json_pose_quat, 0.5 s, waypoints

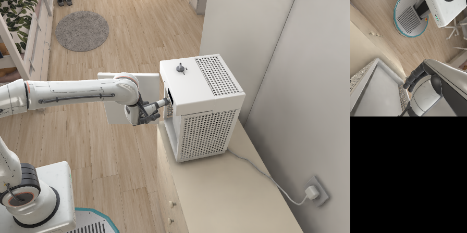R 602 158 232, 81 31 -50, -57 16 -81, 92, tips 22 -35 167, 29 77 178, 6 77 178, -18 78 173, -39 80 155. Camera 385 -548 1031, 26 62 -74, 94 -34 5
{"arm": {"position": [0.602, 0.158, 0.232], "rotation": [0.457, -0.614, 0.611, -0.202], "gripper": 0.092, "thumb": [0.022, -0.035, 0.167], "index": [0.029, 0.077, 0.178], "middle": [0.006, 0.077, 0.178], "ring": [-0.018, 0.078, 0.173], "little": [-0.039, 0.080, 0.155]}}

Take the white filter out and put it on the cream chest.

{"arm": {"position": [0.663, 0.154, 0.229], "rotation": [0.459, -0.613, 0.610, -0.204], "thumb": [0.022, -0.036, 0.167], "middle": [0.005, 0.077, 0.177], "ring": [-0.018, 0.078, 0.172]}}
